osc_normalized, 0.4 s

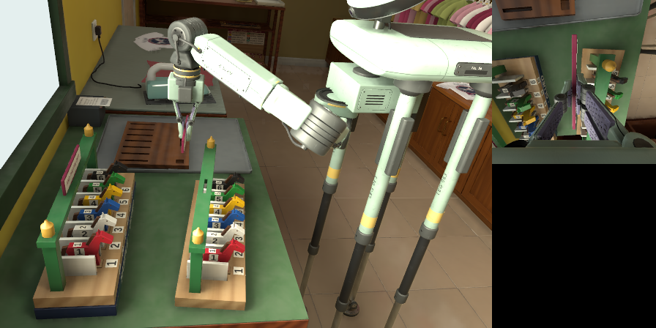R 671 81 1052, 0 -1 -100, -99 16 0, 5. Base. Camera 756 1027 1524, -23 -83 -50, -97 20 10

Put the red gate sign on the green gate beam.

[-0.106, 0.577, 0.123, 0.006, -0.001, -0.033, 1.00, 0.000, 0.000, 0.000]
